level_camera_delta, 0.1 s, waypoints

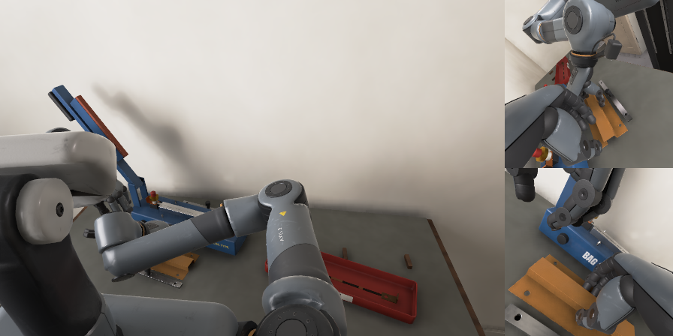R -267 644 583, 2 100 5, 36 -5 93, 28, tips 17 25 124, 26 69 125, 6 68 125, -13 41 66. L -377 558 625, 5 100 -2, -92 5 38, 25, tips 17 -26 124, 25 -68 125, 6 -67 125, -13 -40 66. Camera 673, -1 55 84, 100 2 0

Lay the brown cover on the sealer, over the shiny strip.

R500500500500500500483t501511497i500497499m500497497r500500498 L500500501t500500500i500500500m500499500r500500500
